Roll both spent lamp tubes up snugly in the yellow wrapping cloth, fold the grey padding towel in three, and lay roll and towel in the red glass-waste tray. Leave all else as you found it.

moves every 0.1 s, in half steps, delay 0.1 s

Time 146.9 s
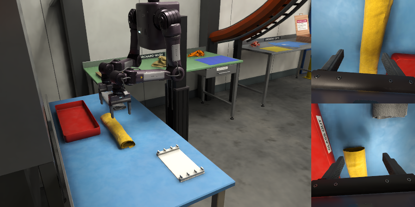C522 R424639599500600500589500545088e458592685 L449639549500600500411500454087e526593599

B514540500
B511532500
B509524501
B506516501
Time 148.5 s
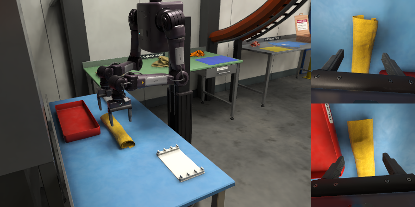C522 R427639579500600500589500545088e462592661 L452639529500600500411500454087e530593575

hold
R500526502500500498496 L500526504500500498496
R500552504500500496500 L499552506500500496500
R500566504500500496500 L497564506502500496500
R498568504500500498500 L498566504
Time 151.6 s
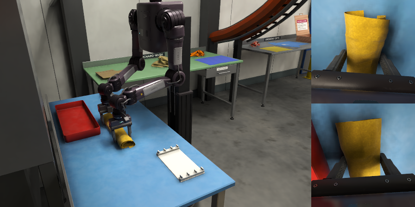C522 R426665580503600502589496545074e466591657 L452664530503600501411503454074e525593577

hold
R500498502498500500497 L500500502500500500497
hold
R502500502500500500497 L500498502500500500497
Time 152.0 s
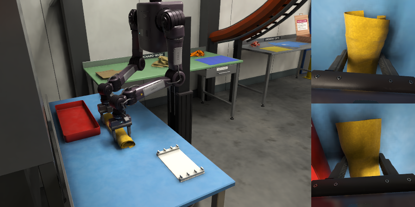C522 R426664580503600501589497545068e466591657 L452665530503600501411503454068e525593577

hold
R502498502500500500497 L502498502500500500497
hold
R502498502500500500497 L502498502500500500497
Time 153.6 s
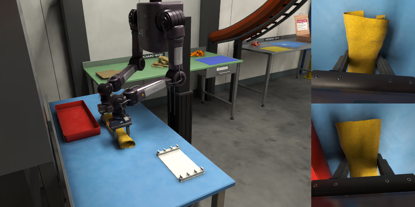C522 R426664580503600502589496545058e466591657 L452664530503600502411503454058e526593576

R500472502 L502472502
R500452500498500502500 L502452500498500502500
R500436502498500504500 L498436504498500504500
R493426507498500504500 L493426507500500504500
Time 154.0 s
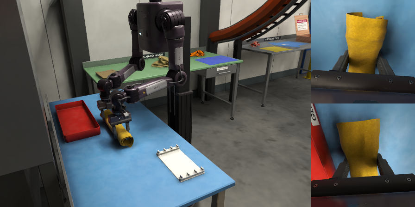C522 R426657579502600501589498545057e466592659 L452657530502600501411502454058e527593576

R482428512498500504500 L482426512500500504500
R455448525500500504500 L455448525498500504500
R427474538500500504500 L427472538498500504500
R414490546498500504500 L414490544498500504500
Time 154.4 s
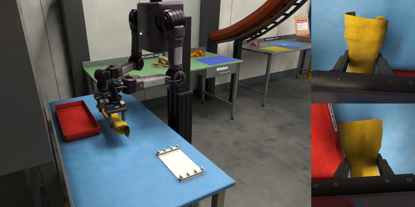C522 R419644583499600499589501546057e463592662 L444644534499600500411499454058e525593577

R412496550498500504500 L412496548498500504500
R414498550498500504500 L414498550498500504500
R414498550499500506500 L414498550498500504500
R412498548499500506500 L414498548499500506500
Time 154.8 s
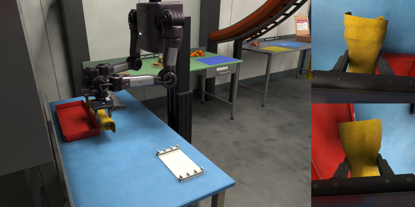C522 R398643593497600497589504545057e460592663 L424643544497600498411496454058e515593571

R412500548498500504500 L412498548499500506500
R412498548498500504500 L412498550498500504500
R414498550500500504500 L412498550498500504500
R414498548499500506500 L412498548499500506500
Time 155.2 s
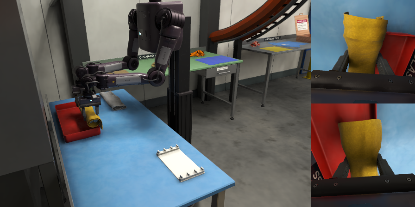C522 R378644604494600496589507545057e455590661 L404644554494600496411493454058e499589569

R416498547 L416498547499500506500
R429498540500500504500 L429496540
R446496530 L446496530498500504500e442462497
R474496517500500502500 L474496517
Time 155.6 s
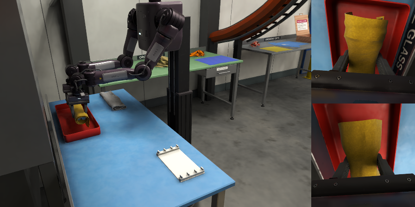C522 R360644613491600495589510545057e446588659 L385644563492600495412491454058e482581570

hold
R506496499
hold
hold
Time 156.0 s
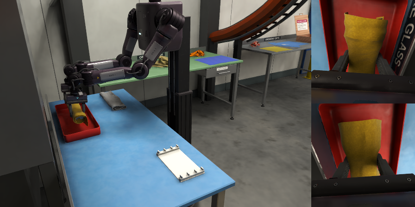C522 R358644614491599495589510545057e444587659 L383644565491599495412489454058e479579569

hold
R502498498 L502498498
hold
L504498498
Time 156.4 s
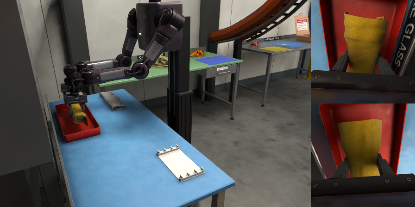C522 R358644614491599495589510545057e444587659 L383644565491599495412489454058e479579569

L504498498
hold
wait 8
R508524501500500496500 L508524501502502496500
R516550504503500494500 L514550504505502495500e479484493
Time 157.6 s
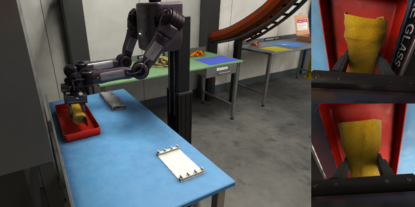C522 R358645614491599495589510545057e444587659 L383645564491599495412490454058e479579569

R525556509505500493500 L523556507505500493500e485488494
R533548514505500491500 L533548512505500491500e490494499
R540538519505500491500 L542538517505500491500e498500500
R542528519505500491500 L542528517505500493500e502502498
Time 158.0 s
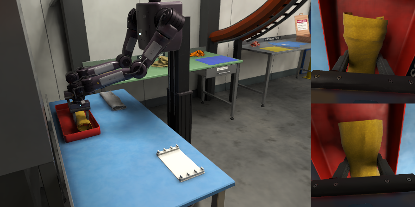C522 R363657617498600499589502545057e444587659 L388657567498600499411498455058e477577569

R529524513503500494500 L531524512503500494500e492494497
R515524506502500496500 L517524506503500494500e480486498
R506514503502500496500 L506512501
R502504500 L502502500
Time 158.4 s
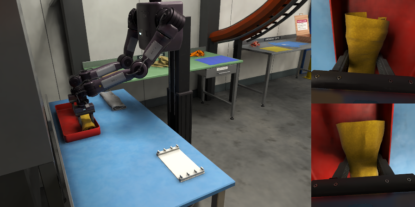C522 R368663619503600501589497545057e446588659 L394663569503600501411503455058e477577568

hold
R504498500
hold
hold
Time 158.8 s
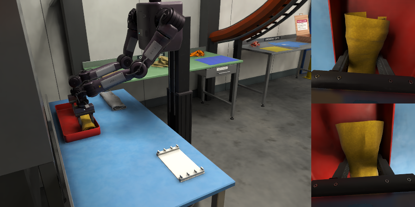C522 R368663619503600502589497545057e445587659 L394663569503600501411503455058e477577568

R502500500500500500510 L504498498500500500509
hold
hold
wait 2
L502498500
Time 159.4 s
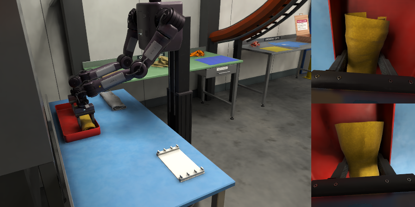C522 R368663619503600501589497545067e445587659 L394663569503600501411503455067e477577568

hold
Re491498507
hold
R504496500 L504496500
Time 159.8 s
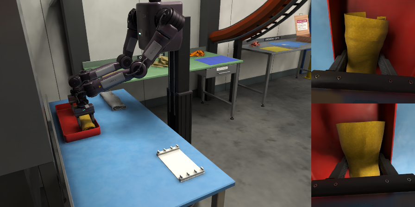C522 R368663619503600502589496545067e445588660 L393663569503600501411503455067e477577568

R504478500 L504478500
R504454500498500502500 L504454498500500502500
R506434501495500507500 L506436501497500508500
R512424503494500513500 L512426503492500513500
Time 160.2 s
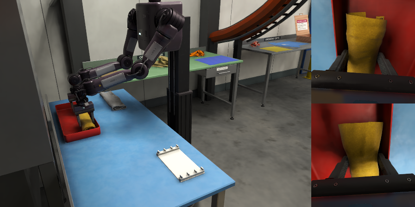C522 R368659619503600501589497545067e446588661 L393658569502600501411503455067e480579569

R524426515492500517500 L525426513490500517500
R539434529490500519500 L539434529490500517500
R559458547494502513500 L557456549495502511500
R575482567500502504500 L572482569
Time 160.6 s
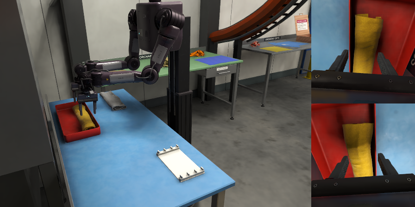C522 R373643623490599494589511545067e459592668 L398643573491599495411489455067e494587570

R582498574500500498500 L582498576
R584504572500500496500 L584504574500500496500
R585508568e592486521 L585508566
R587512563e594478519 L588514561
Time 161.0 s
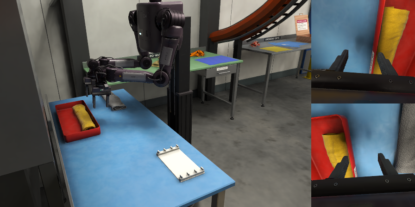C522 R390641639490599494589512544067e480593676 L415641589489599494411488456067e509592572

R590518557500502500500e596470523 L590520555500502500500
R591524551500502502500e594464525 L591522551500502502500
R589526545e588456524 L589524547
R586526542500500502500e577452529 L586526542500500502500
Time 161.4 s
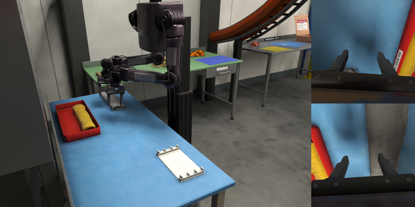C522 R409645652489599494589513543067e502586681 L434645602489599494411487456067e522593567

R570522534e559456529 L568522534
R551516526e542466521 L552516524
R528508515500500500500e523480509 L529510513500500500500
R511502505e510492501
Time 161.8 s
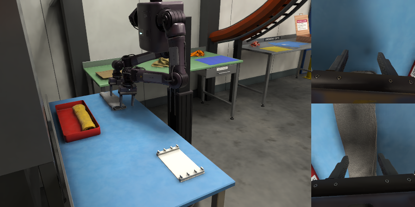C522 R425650660488599494589514543067e516576687 L450650610488599494411486456067e528591559

Re502500500
R500500498
L502498502
hold
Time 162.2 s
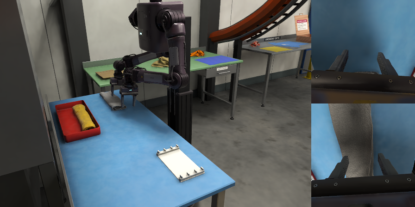C522 R426650661488599494589514543067e517575688 L451650610488599493411486456067e528591558

B500494500
B500483500
B500470499
B500459499
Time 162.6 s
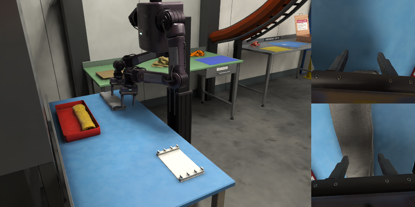C522 R425650662488599494589514543067e515575691 L450650612488599494411486456067e527591561

R497502510498500500500 B500452499
B500449499
B500450499
B500455499
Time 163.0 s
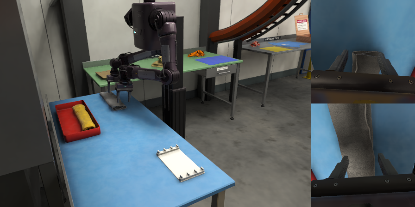C522 R415650682488599493589514543067e506575708 L439650632488599493411486457067e517591579

B500464499
B501475499
B501488500
hold
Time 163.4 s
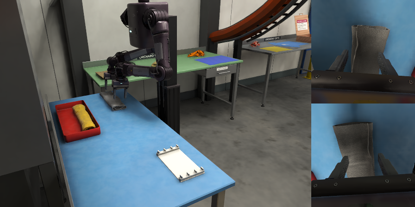C522 R407651697488599493589514543067e498575724 L431650647488599493411486457067e509591593

hold
hold
hold
hold
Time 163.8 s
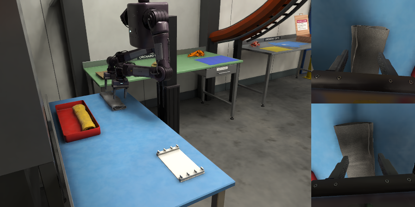C522 R407650696488599494589514543067e498575724 L432650646488599494411486457067e509591594

hold
hold
hold
hold
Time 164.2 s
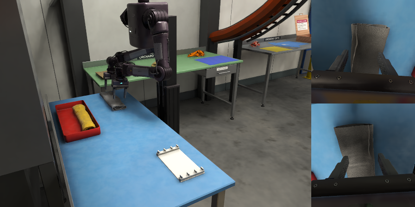C522 R407650697488599493589514543067e498575723 L431650647488599493411486457067e508591594

R506522501498500504479 L510522501500500504479
R510544501497498508500 L514544504497498508500
R512546503497498508500 L512548501497498508500
R508540503497498506500 L510540501497498506500e493498491
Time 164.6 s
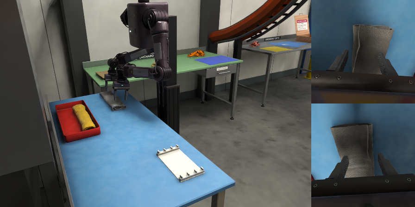C522 R408655697485599492589517543067e498575727 L433655647485599492411483457067e506591591

R504534500 L506534501e502502504
R502526498 L506528501
R502514498 L502514500
hold
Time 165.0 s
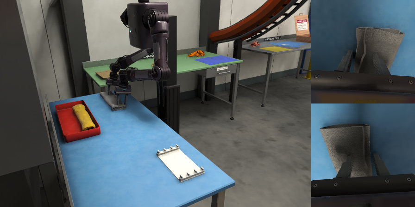C522 R408663698483598491588519544046e497575729 L434663647483598491412481456046e505591590

hold
hold
hold
R502500500500500500460 L502500500500500500461
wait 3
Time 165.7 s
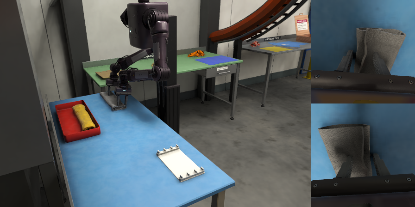C522 R408664697483598491588520544046e497575729 L434664647483598491412480456046e505591590

hold
hold
L502502498
hold
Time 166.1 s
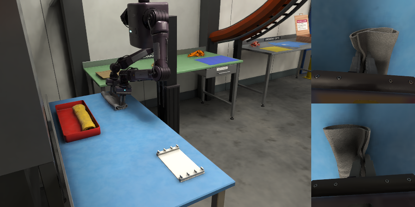C522 R408663697482598491588520544008e497575729 L434663648482598491412480456010e505590590

hold
R504508500500500498497
hold
R502506500502500498504
hold
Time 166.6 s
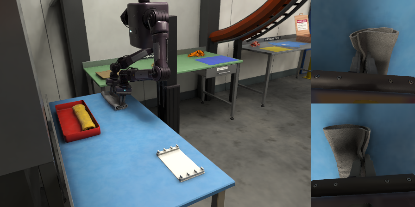C522 R408663697482598491588520544008e497575729 L434663648482598491412480456010e505591590

hold
R504508502500500500500
hold
hold
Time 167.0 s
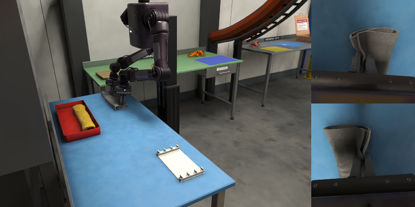C522 R408663697482598491588520544008e497575729 L434663648482598491412480456010e505591590

R498486498 L495484493
R491464495e500500496 L487462490
R479450488e495506489 L479448488
R470442482e490514479 L472442483
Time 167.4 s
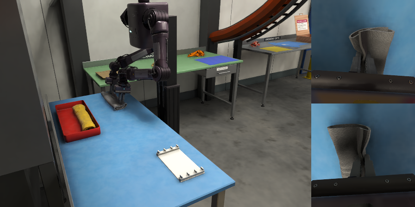C522 R407659697483598491588519544007e497575729 L432659647483598491412481456008e506591590

R463440475e481522474 L463440475500500500497
R455438469e469528472 L455438469
R449440458e456532479 L452440460
R446442449e443536485 L450444450e488502515
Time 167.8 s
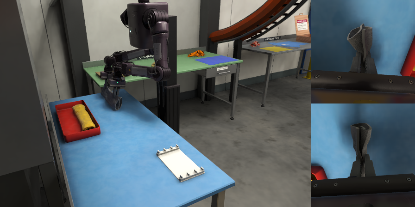C522 R399646691483598491588519544007e493579723 L424646641483598491412481456008e506591592

R447444439498500502500e430538494 L445446439500500502500e484502514
R446448431498500504500e421538491 L444448431e484504516
R444456425 L445454423498500504500e482502516
R443464419500500504500 L445464419e478502516
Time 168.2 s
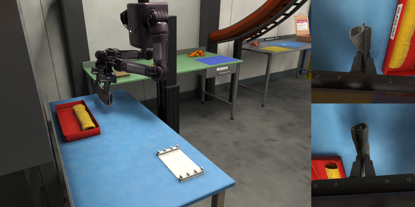C522 R387634678482598491588520544007e478588721 L412634628483598492412481456007e503592597

R446476411498500504500 L446476413498500504500e474502515
R446486409498500504500 L446486407498498504500e470500513
R448492407498500504500 L449494405496498504500e467498510
R449496405497500506500 L449498405497500506500
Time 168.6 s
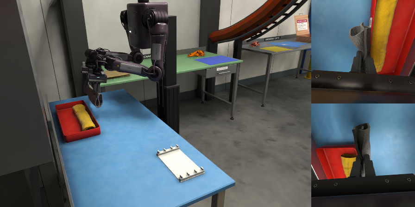C522 R374628658480598490587522544007e457593715 L399628608481598490413478456007e498593601

R449498403497500506500 L449498405497500506500
R449500405495500505500 L451498406
R451500404495498505500 L449498403497498506500
R451500404 L451500406
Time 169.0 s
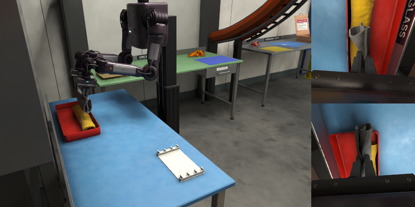C522 R362628637478597489587525543007e438592705 L387628587478597489413476457007e488591602

R451498406497500506500 L453498406497500506500
R454498410495500505500 L454498412497500506500
R464498427 L462498429
R474498449498500504500 L474496449498500504500
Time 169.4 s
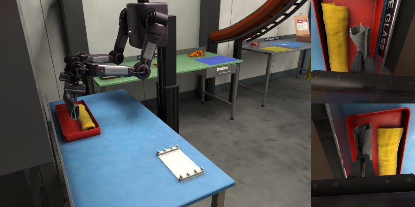C522 R351628615475596488586528543007e424586691 L376629565475596488414472457007e477587598

R489498475 L489496475
R501498494
L504496502498498502500
hold
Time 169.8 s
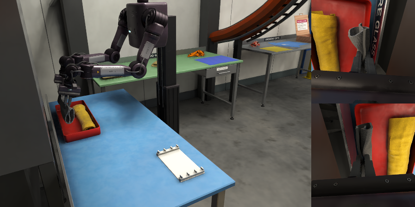C522 R347628608474596487586529543007e420582685 L373629558474596487414471457007e473585596

hold
L500498500
hold
L500496502
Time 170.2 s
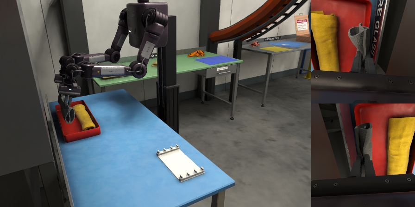C522 R347628608474596487586529543007e420582685 L373629558474596487415471457007e473585595

hold
hold
hold
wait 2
R498524500498498504500 L500524500498500504500
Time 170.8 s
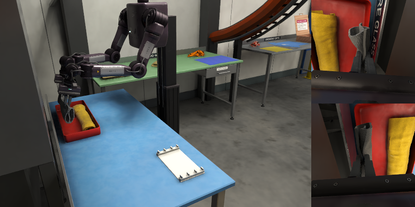C522 R347628608474596487585529543007e420582685 L372628558474596487415471457007e472585595

R494552497497498506500 L496552498497500506500
R494566499497500508500 L496566498497498506500
R494566499495500507500e491498505 L498566500497498508500
R504564504495500507500 L507564505495500507500
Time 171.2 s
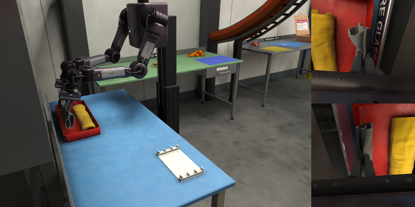C522 R346638607471595486584532543007e420582686 L371638558472595485416468457007e473585595

R513556510495500507500 L515558508495500507500
R523550513497500506500 L523550511497500506500
R527544513497500506500 L527542513497500506500
R527536513 L527536513
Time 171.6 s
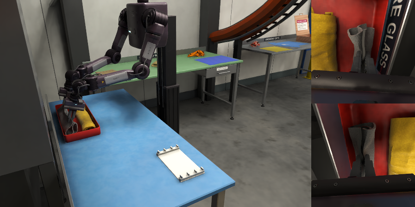C522 R348652609467593483583537542007e421584689 L374652559467593483417463457007e478588597

R523528513 L523528513500500504500
R513514508500500502500 L513514508
hold
R502500502 L502498500
